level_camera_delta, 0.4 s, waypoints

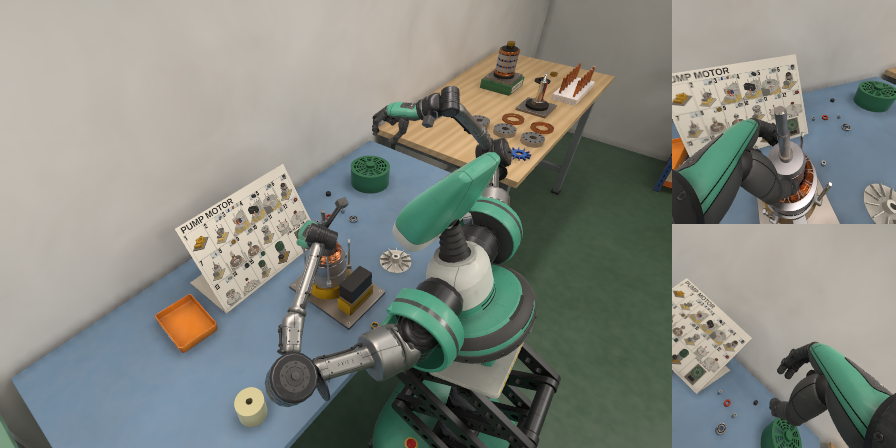R 126 654 1135, -38 91 18, -82 -42 40, 37, tips 15 21 124, 24 73 125, 6 73 126, -10 40 66, -21 39 60. L -57 850 889, 36 85 39, 76 -1 -66, 51, tips 13 -15 124, 23 -81 125, 5 -82 125, -10 -43 56, -22 -41 51. Base. Camera 1056, -2 66 75, 100 3 0

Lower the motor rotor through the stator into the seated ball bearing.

R501499499500500500501t500500500i500500500r500500500l500500500 L500506499500500500485t507456484i499524495m500523493r500500500l501500500 B500500500
